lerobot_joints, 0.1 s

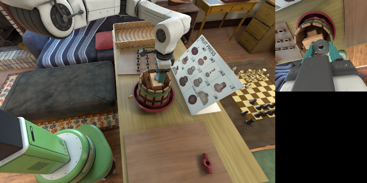R joints -32 77 94 119 -76 -92 -54, 649 -170 248, 1 -1 -100, -53 -85 0, 51. Torso joints 551. Base. Camera 330 -452 705, 32 48 -82, 82 -57 -1
{"j1.pos": -32.3, "j2.pos": 76.9, "j3.pos": 94.1, "j4.pos": 118.6, "j5.pos": -76.2, "j6.pos": -92.4, "j7.pos": -54.4, "grip.pos": 54, "t1.pos": 551.2, "forward.pos": 0.0, "left.pos": 0.0, "turn_left.pos": 0.0}

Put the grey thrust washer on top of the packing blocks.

{"j1.pos": -37.9, "j2.pos": 77.3, "j3.pos": 95.2, "j4.pos": 119.3, "j5.pos": -76.3, "j6.pos": -91.9, "j7.pos": -49.8, "grip.pos": 45, "t1.pos": 550.9, "forward.pos": -0.1, "left.pos": 0.2, "turn_left.pos": 0.0}
